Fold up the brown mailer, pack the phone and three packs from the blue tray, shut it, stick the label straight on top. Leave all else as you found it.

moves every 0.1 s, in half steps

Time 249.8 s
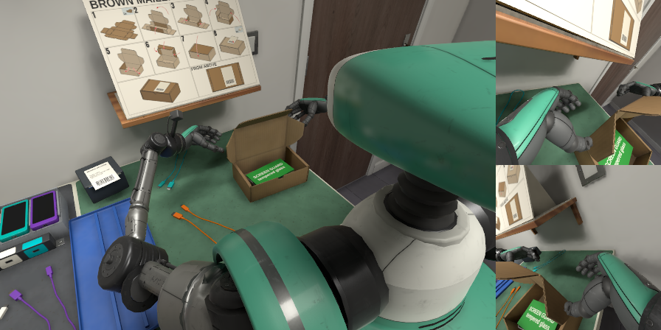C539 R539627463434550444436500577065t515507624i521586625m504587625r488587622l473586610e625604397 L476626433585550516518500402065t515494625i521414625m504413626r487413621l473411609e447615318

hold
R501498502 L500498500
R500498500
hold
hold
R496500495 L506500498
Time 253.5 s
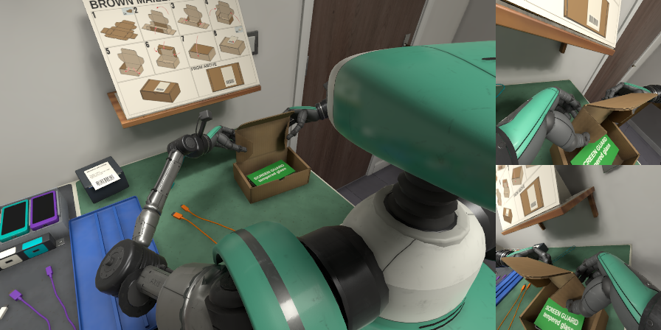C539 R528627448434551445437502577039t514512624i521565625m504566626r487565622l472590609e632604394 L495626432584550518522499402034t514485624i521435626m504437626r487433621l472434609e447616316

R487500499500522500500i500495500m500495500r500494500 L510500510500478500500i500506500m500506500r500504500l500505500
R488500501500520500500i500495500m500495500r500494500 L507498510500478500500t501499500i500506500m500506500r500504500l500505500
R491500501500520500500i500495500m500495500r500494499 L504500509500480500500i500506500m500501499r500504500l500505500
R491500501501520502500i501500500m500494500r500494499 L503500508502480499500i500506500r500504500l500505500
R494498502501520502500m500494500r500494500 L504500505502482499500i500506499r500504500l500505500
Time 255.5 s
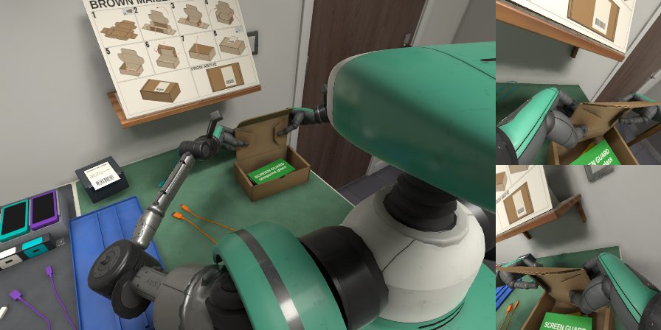C539 R525627449425550457450502587011t515527623i519553623m504553625r488553621l472588610e636603393 L496626435580550532537500407010t516472623i521447625m504447623r488448621l473447609e445615315

R510500497500480500500t500495500i499508501m500507500r500505500l500507497 L496498491500520500500t500504500i500493500m500492501r500492500l499493500e497490502
R512500496500480500500t500488501i500519502m501521501r500515501l499511495 L493498487500520500500t499510501i500484500m500485502r500486501l500487500
R515498497500480500500t500480500i500523501m500528499r500519501l500510496 L491498487500520500500t499517501i500478499m500482502r500482501l500481500
R514498499500482500500t500477500i502523501m500522500r499521501l500512494e487498507 L491500487500518500500t500522500i499473498m500481501r500480501l500479500
R517498503500484500500t500481499i502512500m499510499r499514500l500509495 L489500488500516500500t500520499i500485500m500486500r500487500l500485500
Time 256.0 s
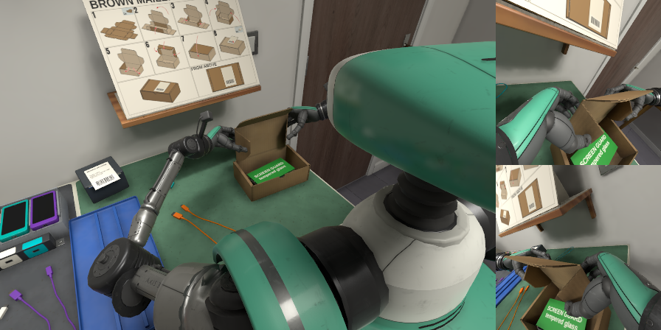C539 R529627448434550445437502577061t515504624i519580625m504581625r488576622l472600605e633605394 L494626431585550518521500402056t515493624i521419624m504424625r488425622l472423610e445614315

R518500504500484500500t500491500r499509500 L487500489500514500500t500506500i500495501r500490500l500490499
R517500507500484500500t500503500i501500500l499503498 L486500491500514500500t500497500m500496500l500495499
R517498510500488500500t500507501r500502500l499502499 L481500494500514500500t500493501
R517498513500490500500t500507501l500501500 L479498495500512500500t500495500
R516500516l499500500 L476498498t500496500
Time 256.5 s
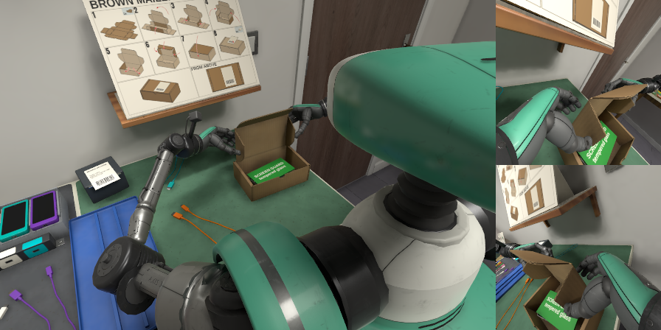C539 R533627450440550437428502570061t515505624i521582625m504582625r487582622l472601604e629604396 L490626429586550509510500401058t515492624i521418625m504418625r488418622l472416609e446615317

R517498520l500499501 L473496497t500496500
R518492522t500502500l500498501 L472494498
R521482522t500503500l501497502 L470486497
R530470528502500496500t500504500l500497502 L459478490500498503500
R535458532504502492500t500504500l500497501 L450476482496494505500t500499500
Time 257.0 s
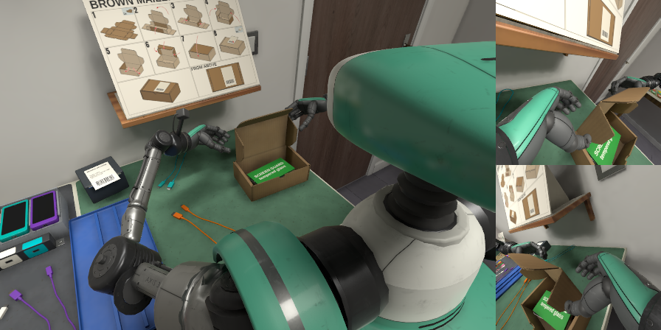C539 R539623457441551438428502570057t515509625i521582625m504582625r487582622l472597606e626603397 L481623428586551510511500401055t515489624i521418625m504418625r488418622l472416609e445613316

R531444519511504485500t500503500l500497502 L463490470494484512500e466476456
R521440502517506476500l500497501 L486510456492476516500e461476435
R512440486521506470500l500498501 L505526449491474519500
R505442479522506469500l500497501 L513530449490474520500
R502446479522506469500l500496501 L517534451490472520500
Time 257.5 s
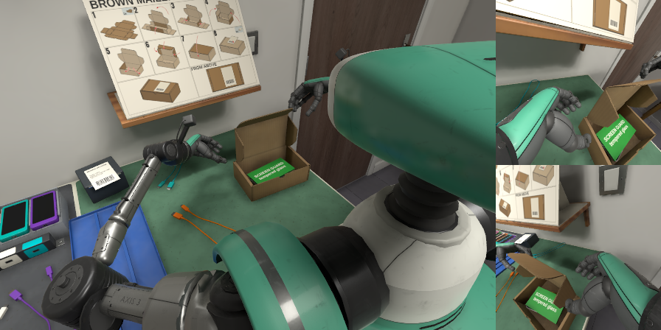C539 R544610456452572450433507574055t515511624i521582625m504582625r487582622l472591609e632592397 L479628417574564522532495405055t515488624i521418625m504418625r488418622l472416609e436608302

R500446480519506469500 L518532453490472520500
R499446478519508469500l500498500e508450501 L528536460490474517500
R495448476521508470500l500497500 L539538472492478516500
R482452476522506469500l500497500 L543534491495486511500
R465458476519506469500l500497500 L540522508498494504500
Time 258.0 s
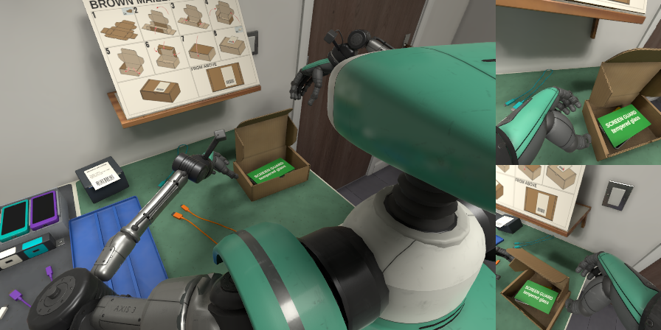C539 R542598452471590467440510579055t515512625i521582625m504582625r487582622l472586609e633581397 L486637411560574530549495413055t515488624i521418625m504418625r488418622l472416609e435607296

R438468476519506469500 L524514512
R417476473521506470500
R402478470522506469500
R399480469522506469500
R397488470521506470500e390452508
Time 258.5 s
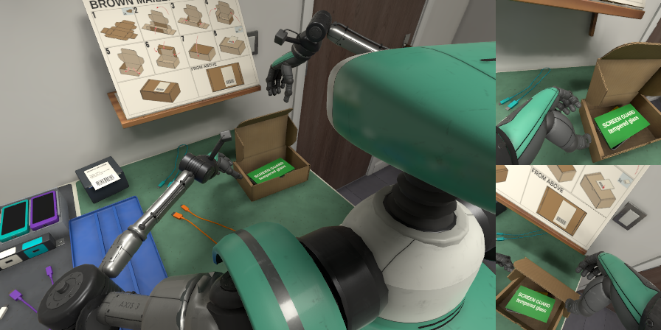C539 R521592446496599485447511584055t515512625i521582625m504582625r487582622l472584609e614572403 L488638412560574530549495413055t515488624i521418625m504418625r488418622l472416609e436609299

R404500473519506474500
R433518479513504483500
R463532487
R489526495
hold
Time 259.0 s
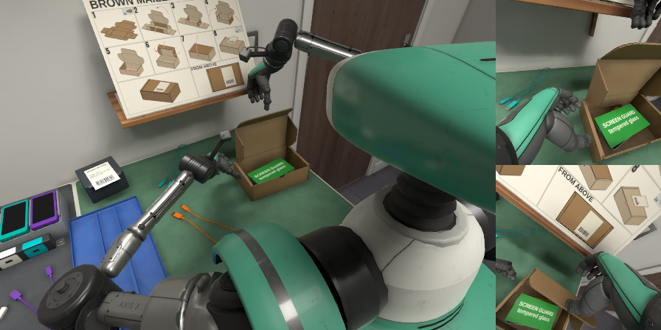C539 R509597442505600492450510586055t515512625i521582625m504582625r487582622l472584609e598568403 L488638412560574530549495413055t515488624i521418625m504418625r488418622l472416609e436609299

R502500499
hold
R499500498
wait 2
L500500500
hold
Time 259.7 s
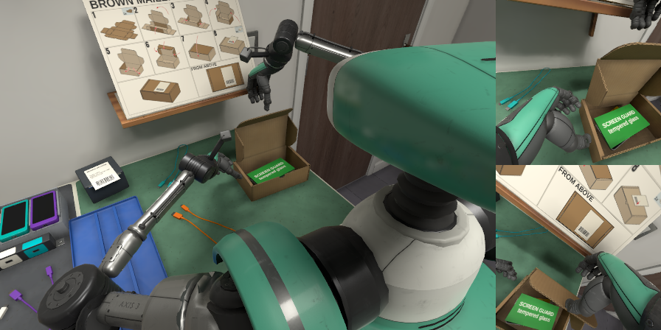C539 R509597442505600492450510586055t515512625i521582625m504582625r487582622l472584609e599568403 L488638412560574530549495413055t515488624i521418625m504418625r488418622l472416609e436609299

hold
R501506502 L505502504
R501514504 L512506506500498500500
R501524509 L520510510
R503530510 L523512511498498501500
R508530497 L520516510e508506519
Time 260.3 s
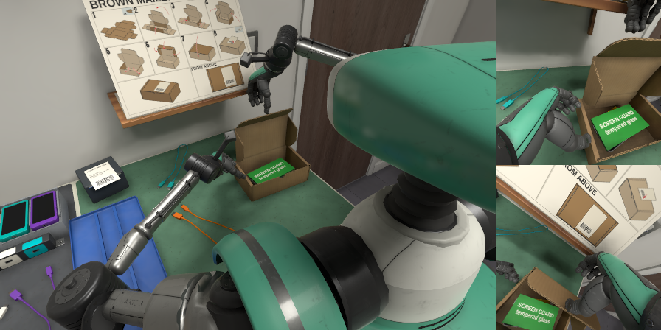C539 R510601444505600492450510586055t515512625i521582625m504582625r487582622l472584609e599570403 L491640414560574530550494414055t515488624i521418625m504418625r488418622l472416609e438611302

R513526481 L516520508
R518520467 L508520504
R519520462 L503518500
R519522462
R517524466e529504499 L503516500
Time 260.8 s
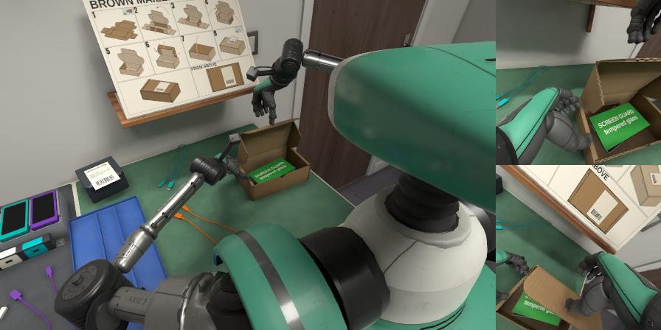C539 R514607436505600492450509586054t515513624i521582625m504582625r487582622l472584609e606573403 L493642415560574530550495414055t518488624i522418625m504418625r488418622l472416609e438612303

R517526468 Lt496499500i499500500
R517526468
R518530467 Lt495499500
R518532470
R515534472 Lt494498500i498499500
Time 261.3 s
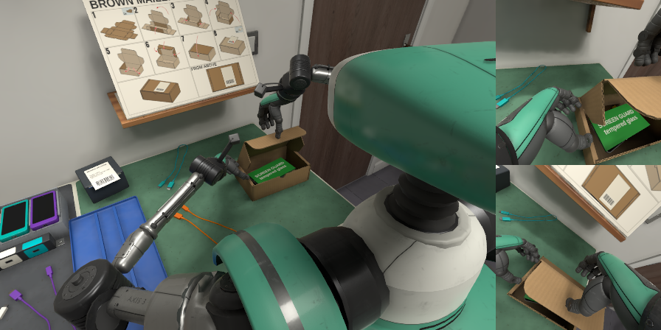C539 R518613427505600492450509586054t515513624i521582625m504582625r487582622l472584609e612575403 L493642415560574530550495414055t518489624i522419625m504418625r488418622l472416609e438612303

R514536475t500498500
R512538476t500498500 Lt493498500
R514538478503500500500 Lt493498501
R514538478513500508500
R514542478525500514500
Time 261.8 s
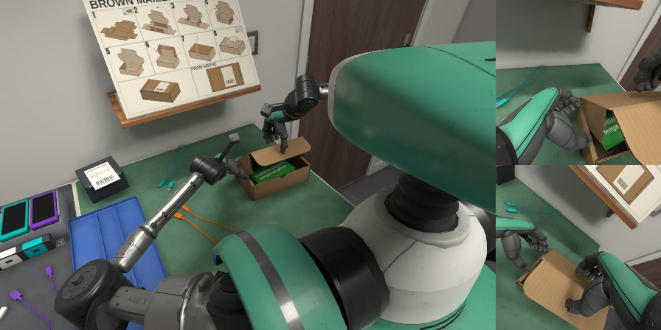C539 R521622421503600495450506587056t515511624i521582625m504582625r487582622l472584609e618579402 L493642415560574530550494414054t516488625i521418625m504418625r488418622l472416609e438612303

R514544478534500520500e542522490 L503516500500498503500t493498500i499500501
R510544483538500522500e537524490 L503516500
R504536495531498519500 Lt497498499i501502500m500501500
R499526506519498513500t500502500 Lt499494499i501504499m500502500
R495514511510500507500t500503500 Lt499490498i501506499
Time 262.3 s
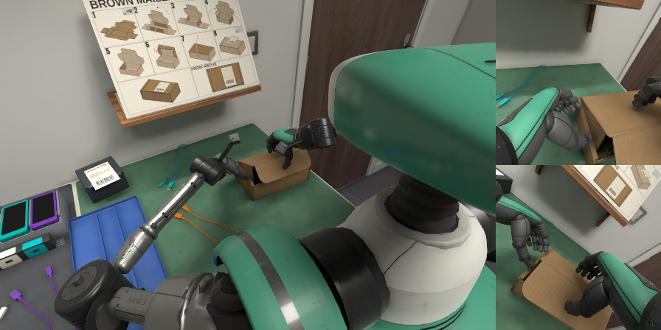C539 R523631418488597521451476584058t514508624i521582625m504582625r487582622l472584609e626585400 L493642415560574530551495414053t518487625i521418625m504419625r488418622l472416609e438612303

Rt501504500 Lt498492499i500505500
R498502504t502505500 Lt496496500i500502500
Rt502505500 Lt495503500i500499500
Rt503505500 Lt495504500i500498500m500499500
L501506502t495505500i500498500r500499500l500499500
R498500504500500500500 L500494503t495508501i500496500m500497500r500497500l500498501
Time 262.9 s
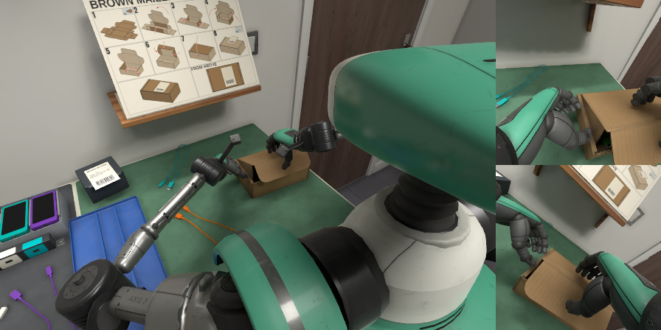C539 R523632419487597523451474583056t514511624i521582625m504582625r487582622l472584609e626586400 L493643415560574530551495414044t520480623i521422625m504420625r488418622l472416609e439612303

Rt503505500 L501488509t495511501i500493500m500495500r500496500l501496501
Rt503505500 L506488518t497511500i500493500m500494500r500496500l501499501
L508494521t499508500l500498500
L505498514
Rt501500500 L501506504t500502500
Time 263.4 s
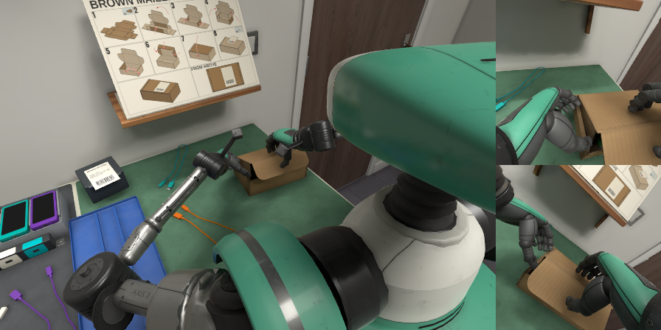C539 R522632419487597523451474583051t516515624i521582625m504582625r487582622l472584609e626586400 L494641419559575530551495414065t515493624i521413625m504413625r488413622l472412610e440612307

Rt501499500 L500514500
Rt500498500 L502520499
L502522499
Rt500497501 L503524500t499499500
hold
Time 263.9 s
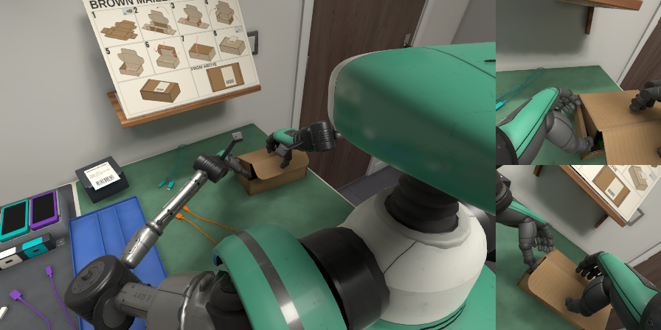C539 R522632418487596523451474583053t516514624i521582625m504582625r487582622l472584609e626586400 L494642419559574532551497414065t517494624i523413625m504413625r488413622l472411609e440613306

L503522500494502499500
Rt500498500 Li497500501
R500502503t499499500 Lt497498500
Lt496498500
R501504504501502502500 L501522502
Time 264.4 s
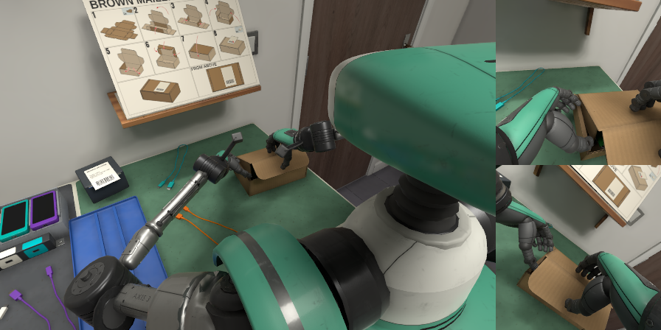C539 R522632418487596523451474583055t516512625i521582625m504582625r487582622l472584609e626586400 L494642419559574533551497414065t517494624i522414626m504413625r488413622l472411609e440614306

R503508508504504502500 L500522500t495498500i497500500
R505514511507504503500t499500499 Li496500500
R504514512511504505500
R501512514509504506500 Lt494498500
R496508518507502503500
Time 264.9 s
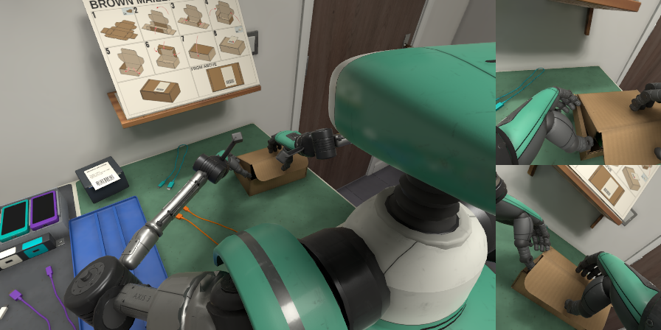C539 R523634420485594529455467583057t516510624i521582625m504582625r487582622l472584609e626588400 L494642419559574533551497414065t516493624i521413625m504413625r488413622l472411609e440614306

R492504523500500500500t498502500
R489500523496498498500t498504500 Lt494498500
R491498521496500498500
R493500517496500498500t498506500 Li496501500
Rt498507500
